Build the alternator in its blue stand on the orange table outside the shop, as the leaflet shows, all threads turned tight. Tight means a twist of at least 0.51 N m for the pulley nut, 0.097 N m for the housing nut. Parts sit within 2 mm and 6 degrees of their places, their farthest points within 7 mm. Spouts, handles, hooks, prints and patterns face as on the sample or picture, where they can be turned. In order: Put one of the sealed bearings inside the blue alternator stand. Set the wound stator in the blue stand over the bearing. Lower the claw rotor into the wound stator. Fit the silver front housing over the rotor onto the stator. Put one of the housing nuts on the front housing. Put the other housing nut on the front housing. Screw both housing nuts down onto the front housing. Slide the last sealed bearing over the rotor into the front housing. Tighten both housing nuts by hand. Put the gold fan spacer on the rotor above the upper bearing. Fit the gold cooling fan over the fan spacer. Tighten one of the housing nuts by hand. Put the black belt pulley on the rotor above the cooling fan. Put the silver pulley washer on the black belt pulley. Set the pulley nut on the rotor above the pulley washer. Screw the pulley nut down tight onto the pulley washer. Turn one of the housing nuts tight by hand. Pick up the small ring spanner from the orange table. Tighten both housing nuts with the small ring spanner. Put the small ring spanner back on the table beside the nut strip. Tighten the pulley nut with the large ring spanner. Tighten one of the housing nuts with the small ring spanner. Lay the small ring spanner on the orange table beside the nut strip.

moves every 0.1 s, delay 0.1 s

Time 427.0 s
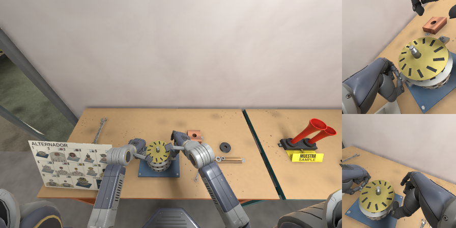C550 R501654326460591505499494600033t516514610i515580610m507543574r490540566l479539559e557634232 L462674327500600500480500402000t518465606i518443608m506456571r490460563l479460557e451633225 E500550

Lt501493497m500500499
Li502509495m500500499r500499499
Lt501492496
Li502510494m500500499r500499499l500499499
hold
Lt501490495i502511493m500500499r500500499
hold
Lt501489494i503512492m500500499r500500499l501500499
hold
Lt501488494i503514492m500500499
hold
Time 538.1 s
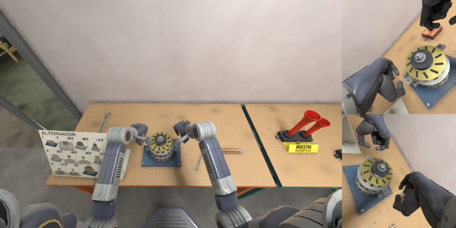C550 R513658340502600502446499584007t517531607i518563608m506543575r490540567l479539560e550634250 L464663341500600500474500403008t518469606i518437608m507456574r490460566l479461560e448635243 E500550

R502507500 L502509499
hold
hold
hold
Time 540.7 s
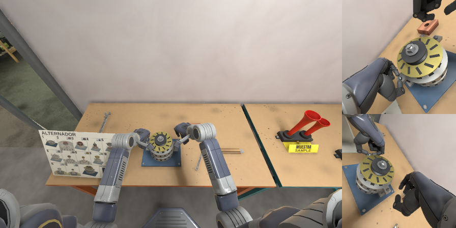C550 R514661340500600500448500585007t517531607i518563608m506543575r490540566l479539560e550634249 L465674341500600500470500404003t518467606i518440608m507456574r490460566l479461560e448635241 E500550

Lt500498500i501506500
Lt500498500i500500499
Lt500498498i501505497r500500499
Lt502489493i503513491m500500497r500500497l500500498
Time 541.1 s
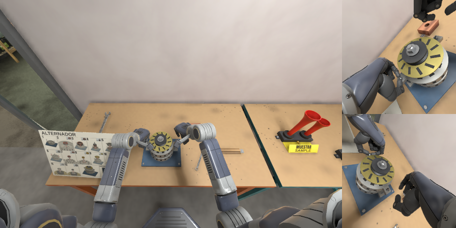C550 R514661340500600500448500585007t517531607i518563608m506543575r490540566l479539560e550634249 L465674341500600500471500404000t518465607i519444609m507456574r490460566l479461560e448635241 E500550

L501500498t503482487i505521485
Lt503479485i505522483m500500497r500500497l501500497
Lt503478485i505523483m500500497r500500497
Lm500500497r500500497l501499498
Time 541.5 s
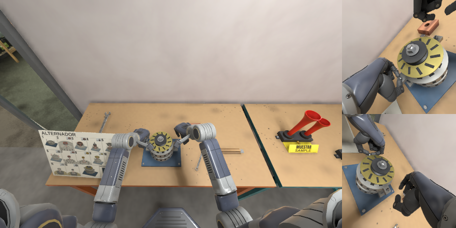C550 R514661340500600500448500585007t517531607i518563608m506543575r490540566l479539560e550634249 L465674341500600500471500404000t517464606i518444608m507456571r490460563l479461557e448635240 E500550

Lm500500497r500500497l500500498
Li505523482m500500497r500500497l500500498
hold
Lm500500497r500499497l500499498
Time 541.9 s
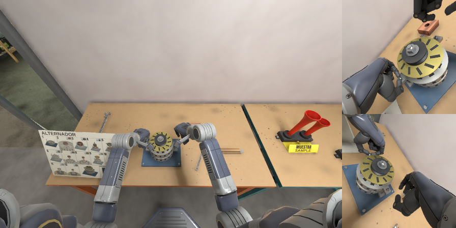C550 R514661340500600500448500585007t517531607i518563608m506543575r490540566l479539560e550634249 L465674341500600500471500404000t516464607i519444609m507456567r491460559l479460554e448635240 E500550

hold
Lm500500497l500499498
Lm500499498r499499499
hold
hold
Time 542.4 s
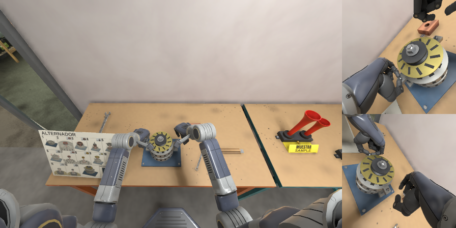C550 R514661340500600500448500585007t517531607i518563608m506543575r490540566l479539560e550634249 L466674341500600500471500404000t516464607i519444609m507455563r490459556l478459552e448635241 E500550

Lt505478484r500498499l500499499
hold
hold
hold
hold
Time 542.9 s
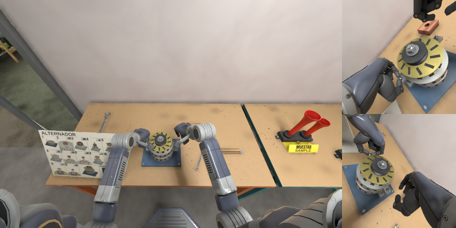C550 R514661340500600500448500585007t517531607i518563608m506543575r490540566l479539560e550634249 L465674341500600500471500404000t517464607i519444609m507455563r490457556l478458551e448635241 E500550

hold
hold
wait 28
L501501498500510500500
L501501498500517500500t505478483i505522483
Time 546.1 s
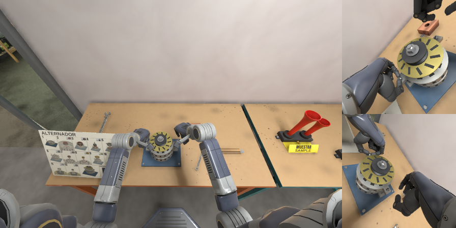C550 R514661340500600500448500585007t517531607i518563608m506543575r490540566l479539560e550634249 L465674341500600500471500404000t517464607i519444609m507455563r490457556l478458551e448635241 E500550

L501501498500512500500
L501501498500505500500
hold
hold
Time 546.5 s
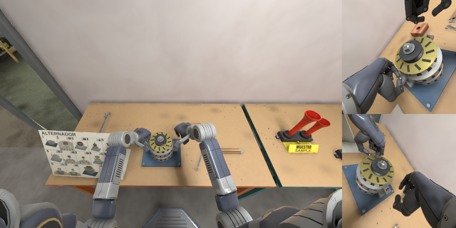C550 R514661340500600500448500585007t517531607i518563608m506543575r490540566l479539560e550634249 L466674341501600501456501410000t517464607i518444609m507455563r490457556l478458551e448635243 E500550

hold
hold
hold
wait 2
L501501498500507500500
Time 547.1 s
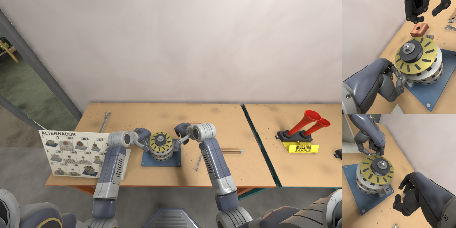C550 R514661340500600500448500585007t517531607i518563608m506543575r490540566l479539560e550634249 L466674341501600501456501410000t517464607i518444609m507455563r490457556l478458551e448635243 E500550

L501501498500513500500
L501501498499510500500
hold
hold
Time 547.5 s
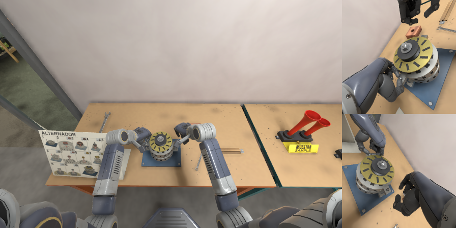C550 R514661340500600500448500585007t517531607i518563608m506543575r490540566l479539560e550634249 L466674341501600500445501416000t517464607i518444609m507455563r490457556l478458551e448635245 E500550

hold
hold
hold
hold
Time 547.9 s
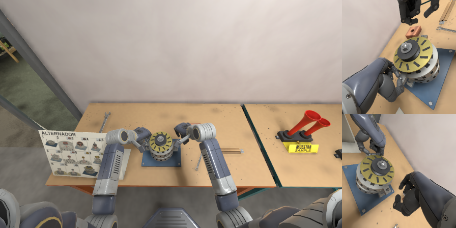C550 R514661340500600500448500585007t517531607i518563608m506543575r490540566l479539560e550634249 L466674341501600500445501416000t518464607i518444609m507455563r490457556l478458551e448635245 E500550

hold
L501501497
hold
hold
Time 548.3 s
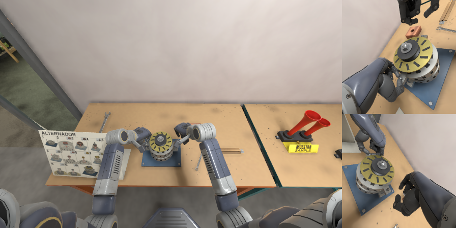C550 R514661340500600500448500585007t517531607i518563608m506543575r490540566l479539560e550634249 L466674341501600500445501416000t518464607i518444609m507455563r490457556l478458551e448635245 E500550

hold
hold
hold
hold
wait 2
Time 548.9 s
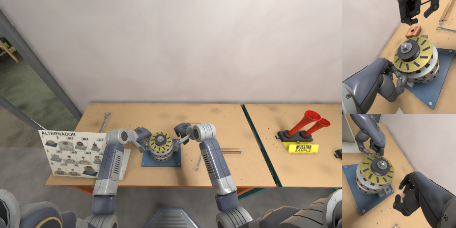C550 R514661340500600500448500585007t517531607i518563608m506543575r490540566l479539560e550634249 L466674341501600500445501416000t518464607i518444609m507455563r490457556l478458551e448635245 E500550

hold
hold
hold
hold
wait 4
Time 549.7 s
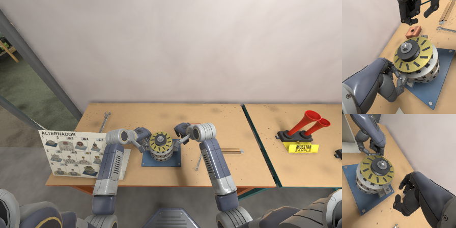C550 R514661340500600500448500585007t517531607i518563608m506543575r490540566l479539560e550634249 L466674341501600500445501416000t518464607i518444609m507455563r490457556l478458551e448635245 E500550

L500499499500500500500
hold
hold
hold
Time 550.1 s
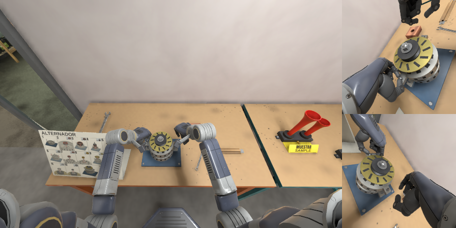C550 R514661340500600500448500585007t517531607i518563608m506543575r490540566l479539560e550634249 L466673342501600500446501416000t518464607i518444609m507455563r490457556l478458551e447635245 E500550

L501500498t503483489i504517489
L501501497500501501500t501495497i501505497
Lt500501500i500499500
Lt500503500i500498500
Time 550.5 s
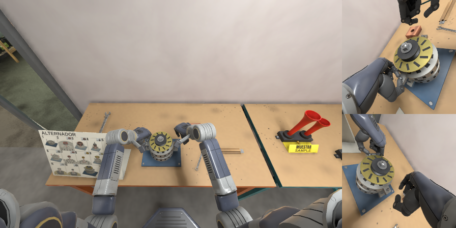C550 R514661340500600500448500585007t517531607i518563608m506543575r490540566l479539560e550634249 L466674341501600500445501416000t518465607i518444609m507455563r490457556l478458551e448635245 E500550

L501501497t500504500i500497500
Lt499505500i499495500m500500501
Li499493499m500501505r500501502l500501501
L500500499500500501500i499495499m500502507r500502506l501502505
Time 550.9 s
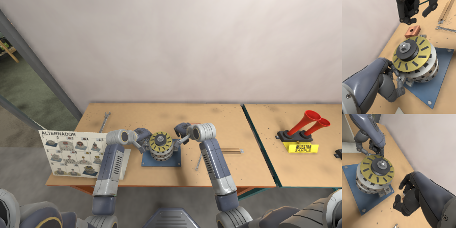C550 R514661340500600500448500585007t517531607i518563608m506543575r490540566l479539560e550634249 L466674341500600500445500417007t518469606i518439609m507455563r490457556l478458551e447635245 E500550

Lt500499500i500499499m500501507r500502504l500502504
Lt500499500i500501500m500500506r500501506l501502506
Lr500501505
Ll501500504
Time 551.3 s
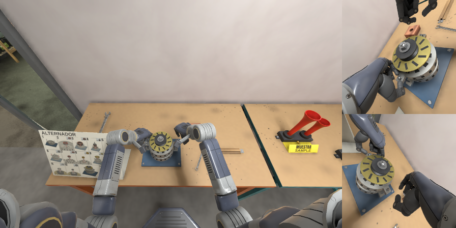C550 R514661340500600500448500585007t517531607i518563608m506543575r490540566l479539560e550634249 L466674341499600500445500417007t517469606i518436608m507457572r490459563l479461557e447635245 E500550

Lm499500501r500500502
L500499499l500500501
L500499499500498500500r500500501
L500499499500484500500
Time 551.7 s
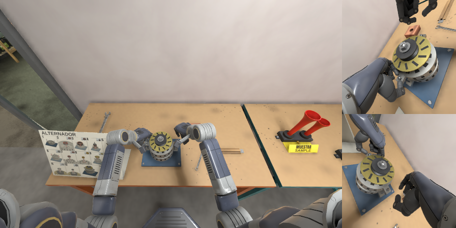C550 R514661340500600500448500585007t517531607i518563608m506543575r490540566l479539560e550634249 L466674341500600500445500416007t517469606i518436608m506457574r490460566l479461560e447635245 E500550

L500499498500467500500
L500499498501459501500
L501498498501458501500
L501498499501469500500
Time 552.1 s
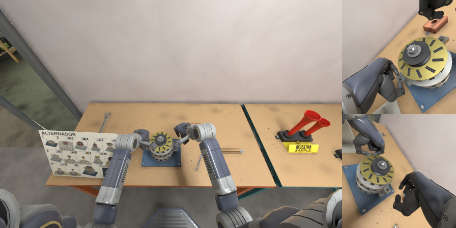C550 R514661340500600500448500585007t517531607i518563608m506543575r490540566l479539560e550634249 L465674341499600499489499401007t517469606i518436608m506457574r490460566l479461560e448635240 E500550

L500499500501485500500
hold
hold
Li500501500
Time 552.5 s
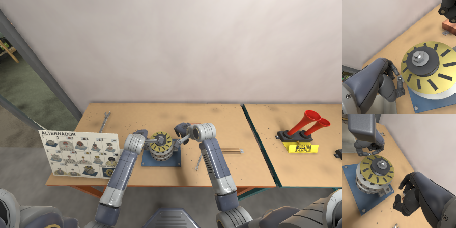C550 R514661340500600500448500585007t517531607i518563608m506543575r490540566l479539560e550634249 L465674341499600500511500401007t517469606i518436608m506457574r490460566l479461560e447635240 E500550

Lt500495500i501505500
L500499498500501499500
Li500505500
Li500505500
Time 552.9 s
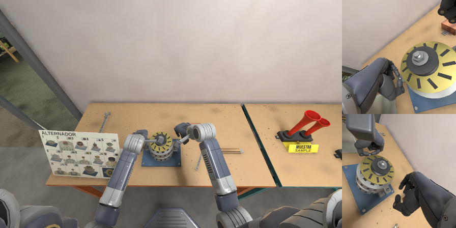C550 R514661340500600500448500585007t517531607i518563608m506543575r490540566l479539560e550634249 L465674341500600500510500400001t517465607i518441608m506457574r490460566l479461560e447635240 E500550

Lt500499500i500505500
Lt500499500i500501499
Lt500499498i501504497r500500499
L500500498500499500500m500500499r500500498l500500499
Lt501497497i501506497m500500498l500500498
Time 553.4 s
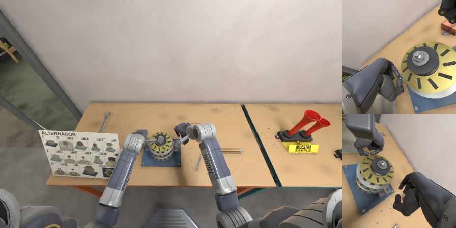C550 R514661340500600500448500585007t517531607i518563608m506543575r490540566l479539560e550634249 L465674341500600500510500400000t517464606i519443608m506457574r490460566l479461560e448635240 E500550

Lt501496498i501507497m500500497r500500498
Lt501495498r500499498l501499498
Li501507497
L501500498t501494497i501508496m500500499r500500498l500499498
Lt501493496m500500499
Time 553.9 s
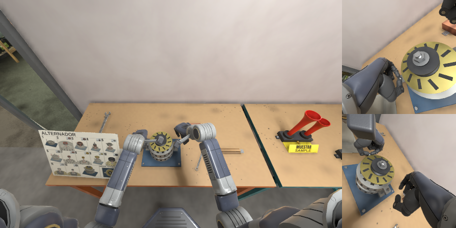C550 R514661340500600500448500585007t517531607i518563608m506543575r490540566l479539560e550634249 L465674341500600500511500401000t517465606i518443608m506457570r490459562l479460556e447635239 E500550

Li502509495m500500499
hold
Lt502491495i502510494m500500499r500499499
L501500498500501500500
Lt501490495i502511494m500500499l500500499
hold
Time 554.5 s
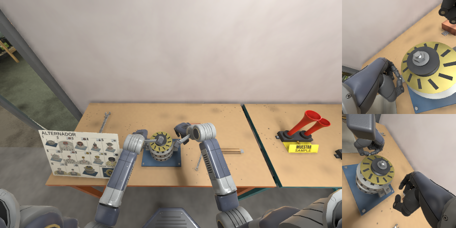C550 R514661340500600500448500585007t517531607i518563608m506543575r490540566l479539560e550634249 L465674341500600500510500400000t517464606i518443608m506457569r490459561l478460555e448635240 E500550

Lt502489494i503512493m500500499
hold
Lt502488493i503514492m500499499r499500499l501500499
hold
Lt502487492i503515491m500500499
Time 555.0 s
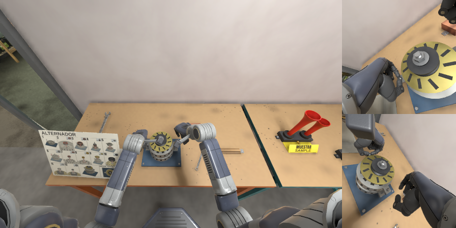C550 R514661340500600500448500585007t517531607i518563608m506543575r490540566l479539560e550634249 L465674341500600500510500400000t517464606i518443608m506456568r490459560l478460554e448635239 E500550

L501500498500506500500
L501500498500513500500t502485491i503515490m500500499r500499499
L501500498500517500500i503516489l500499499
L502500498500518500500
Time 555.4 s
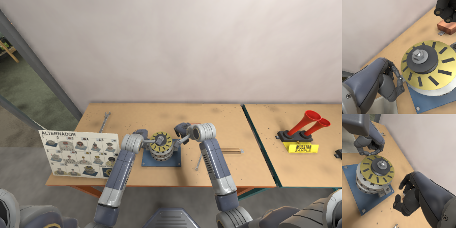C550 R514661340500600500448500585007t517531607i518563608m506543575r490540566l479539560e550634249 L465674341500600500501500400000t518464606i519444609m506456567r490458559l479460554e448635239 E500550

L502500498500518500500t501484490i504517488m500500499r500500499
L502500498500517500500
L502500498500511500500t500483489i504518487r500500499
hold
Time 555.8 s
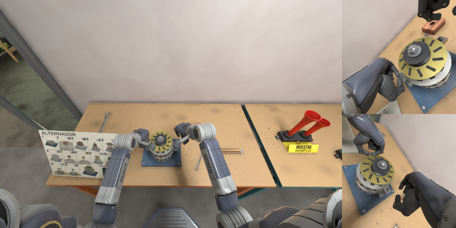C550 R514661340500600500448500585007t517531607i518563608m506543575r490540566l479539560e550634249 L465673341500600500476500403000t520464606i518444609m506456566r490458558l478459553e448635240 E500550

Lt500482488i504519486m500500499l500500499
hold
Lt500481487i504520485r500499499
hold
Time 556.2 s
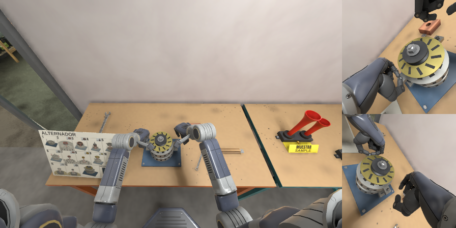C550 R514661340500600500448500585007t517531607i518563608m506543575r490540566l479539560e550634249 L465673341500600500473500404000t520464606i519444609m506456565r490458558l478459552e448635240 E500550

Lt501480486i505521484m500499499
L502501498500504500500
L502501498500508500500t501479485i505522483r500500499l500499499
L502501498499511500500
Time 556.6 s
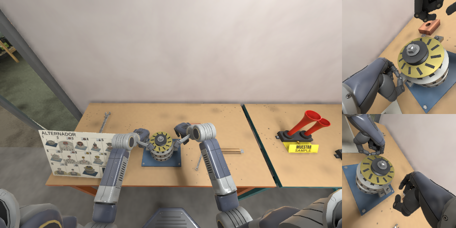C550 R514661340500600500448500585007t517531607i518563608m506543575r490540566l479539560e550634249 L465673341500600501471501404000t520464606i518444609m506455564r490457557l478459552e448635240 E500550

L502501498499512500500
L502501497500510500500
hold
hold
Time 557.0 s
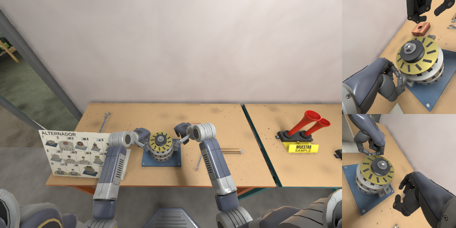C550 R514661340500600500448500585007t517531607i518563608m506543575r490540566l479539560e550634249 L465673341500600501458501409000t520464606i518444609m506455564r490457556l478458551e448635242 E500550

hold
hold
hold
L503501497499506500500
L503501497499510500500
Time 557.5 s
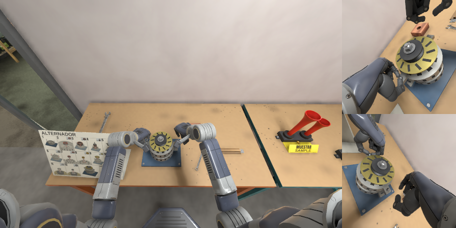C550 R514661340500600500448500585007t517531607i518563608m506543575r490540566l479539560e550634249 L465673341500600501456501410000t520464606i518443609m506455564r490457556l478458551e448635242 E500550

L503501497500512500500
L503501497500511500500
L503501496499507500500
Lt501482487m500500499
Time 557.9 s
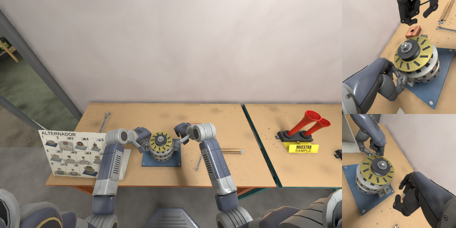C550 R514661340500600500448500585007t517531607i518563608m506543575r490540566l479539560e550634249 L466673341501600501444501417000t520461605i518444609m506455564r490457556l478458551e448635245 E500550

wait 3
L501499498500500500500
Lt501482487
hold
hold
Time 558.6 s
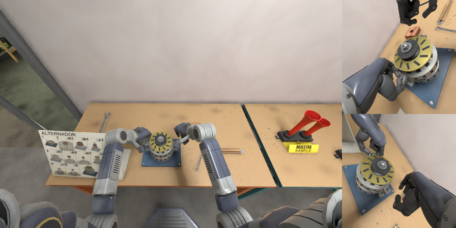C550 R514661340500600500448500585007t517531607i518563608m506543575r490540566l479539560e550634249 L465673341501600501443501418000t519461605i518444609m506455563r490457556l478458551e448635245 E500550

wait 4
Lt501489493i503514491
Lt500499499i500502499
Lt500501500i500499500
Lt500503500i500497500
Lt500505501i499496500
Lt500507501i499493499m500501502r500501502l500501501
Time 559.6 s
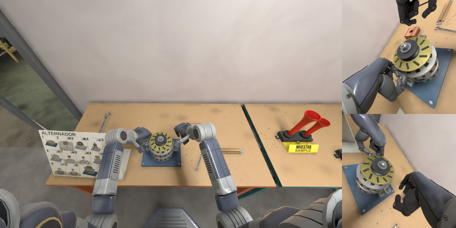C550 R514661340500600500448500585007t517531607i518563608m506543575r490540566l479539560e550634249 L466673341501600500443501418000t519463605i518442609m506455563r490457556l478458551e448635245 E500550

L500499500500500501500t499504501i500495499m500501506l501502503
Lt499502501i500498499r500502506l501502506
Lm500500506r500501504l501501503
Lt499501500m500500506l500500502
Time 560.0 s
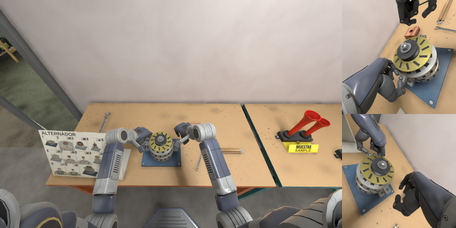C550 R514661340500600500448500585007t517531607i518563608m506543575r490540566l479539560e550634249 L465673342500600500443500418007t519468606i518436608m506456568r490459561l478460556e447635246 E500550

Lr500500502l500500502
hold
R500499499 L500499499499500500500m500500501r500500502
R500494499e500495501 L500495499r500500502l501500501e500495502
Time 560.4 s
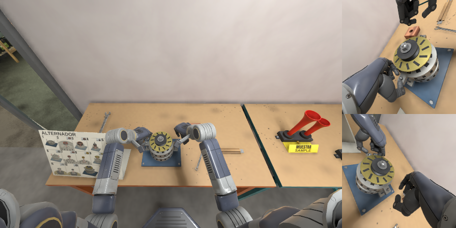C550 R514661340500600500448500585007t517531607i518563608m506543575r490540566l479539560e550634249 L465673342500600500443500418007t518469606i518436608m506456573r490459563l478460558e447635246 E500550

R500487499e500487501 L500487499r500500502e500487501
R501482499e500482500 L500482499l500500501e500482500
R501484499e500483500 L500484499e500483500
R500491498e500490501 L500491499l500501501e500490500
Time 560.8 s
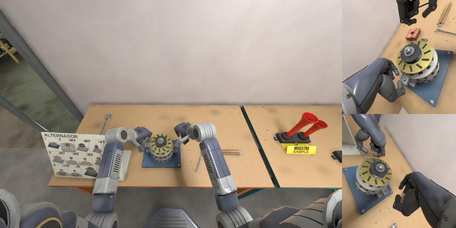C550 R514661340500600500448500585007t517531607i518563608m506543575r490540566l479539560e550635249 L465673342500600500443500418007t518469606i518436608m506456574r490459565l478460559e447636246 E500550

hold
hold
hold
L501499499
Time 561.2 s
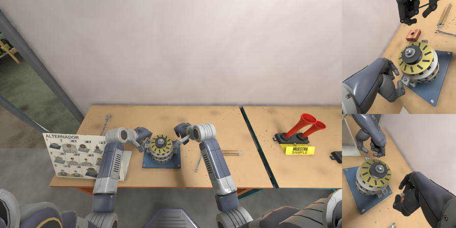C550 R514662340500600500448500585007t517531607i518563608m506543575r490540566l479539560e550634249 L465673342500600499443500418007t518469606i518436608m506456574r490459566l478461560e448635246 E500550

Rt500498500i499502500
R507502497500497500500t500497500 L500499498501497500500
R517506494500492500500 L500499498501494500500
R527510490501487501500i500501500 L500499498500490500500
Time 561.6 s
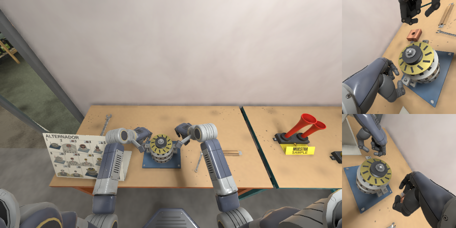C550 R516662340500600500445500583010t517529607i517565608m506543575r490540566l479539560e551634249 L465673341500600500446500416007t518469606i518436608m506456574r490459566l478461560e448635246 E500550

R533513488501483501500 L501498498500486500500
R536516488500481500500 L501498497501485500500
R535518488500481500500 L500498497500485500500
R530520490501484500500 L499498498500488500500
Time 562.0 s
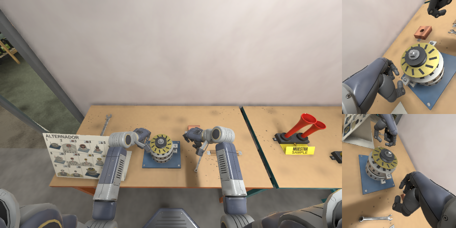C550 R530669335499600500426499567011t517528607i518566608m506543575r490540566l479539560e552635246 L465673341500600500463500407007t518469606i518436608m506456574r490459566l478461560e448635242 E500550

R524522493500487500500 L500499499500491500500
R518525496500490500500
R514528497500492500500
R512530498500494500500
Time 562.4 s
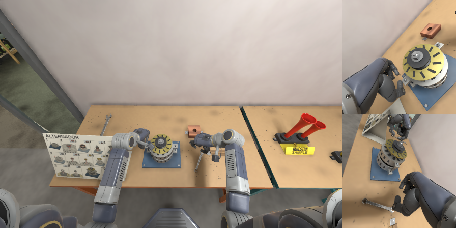C550 R539679333498600501415498552011t517528607i518566608m506543575r490540566l479539560e552635247 L465673341500600500474500404007t518469606i518436608m506456574r490459566l478461560e448635240 E500550

R510531499501495500500
R509532500501495500500
R508531499500494499500
R507528500500495499500
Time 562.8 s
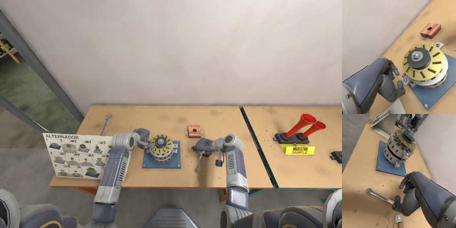C550 R544693333498600501411498545011t517528607i518566608m506543575r490540566l479539560e552634250 L465673341500600500474500404007t518469606i518436608m506456574r490459566l478461560e448635240 E500550

R506524499500496500500
R505515499501497500500
hold
R500500499
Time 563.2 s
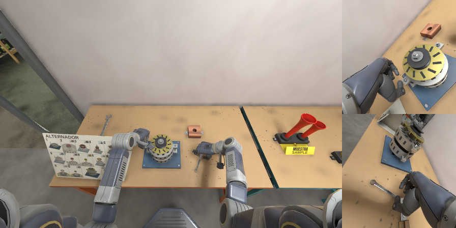C550 R546702333498600501408498540011t517528607i518566608m506543575r490540566l479539560e553634254 L465673341500600500473500404007t518469606i518436608m506456574r490459566l478461560e448635240 E500550

hold
hold
R498503496500501500500
R496509491 L500500499
